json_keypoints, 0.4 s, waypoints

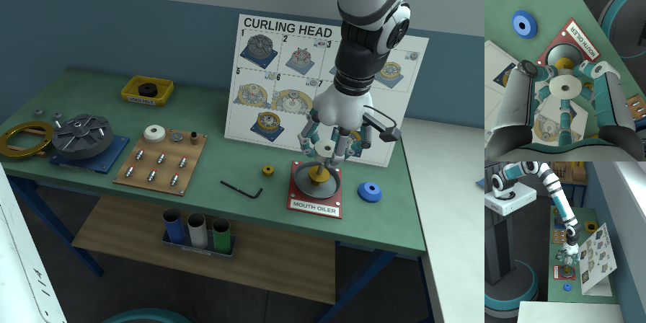R 642 -17 122, 0 0 -100, -47 88 1, 51, tips 0 -34 147, 32 -10 147, 20 28 146, -19 27 147, -32 -11 147. Base. Camera 231 -208 542, 45 49 -75, 76 -65 3
{"arm": {"points": [642.5, -18.0, 242.5, 658.8, -49.0, 122.3, 625.3, 14.1, 122.7], "thumb": [0.0, -33.6, 146.6], "index": [32.4, -10.4, 146.8], "middle": [20.2, 28.1, 146.2], "ring": [-19.1, 26.8, 147.1], "little": [-31.9, -10.5, 146.6]}, "base": [0.0, 0.0, 0.000]}

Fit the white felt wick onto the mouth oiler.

{"arm": {"points": [642.8, -17.9, 230.2, 655.6, -49.0, 110.2, 629.5, 13.2, 110.2], "thumb": [0.0, -32.0, 146.0], "index": [30.7, -9.7, 146.1], "middle": [19.3, 27.1, 145.7], "ring": [-17.5, 24.3, 146.4], "little": [-30.2, -9.6, 145.9]}}
